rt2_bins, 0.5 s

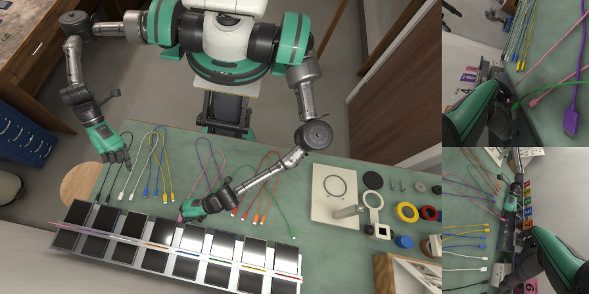R 476 -278 236, 34 -16 -93, 43 90 0, 72, tips 15 -12 123, 15 105 124, 6 44 74, -10 40 66, -22 38 60. L 590 -23 38, 48 -9 -87, 13 99 -3, 5, tips 16 -33 106, 18 -60 108, 7 -46 63, -10 -43 55, -22 -42 50. Base. Camera 671 110 909, -41 -9 -91, -20 98 0

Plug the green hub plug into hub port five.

0 128 128 128 128 128 128 64 128 128 128 128 128 128 128 128 128 128 128 128 128 128 128 130 128 128 128 128 128 255 129 125 127 129 130 126 128 128 128 128 128 128 128 128 128 128 128 128
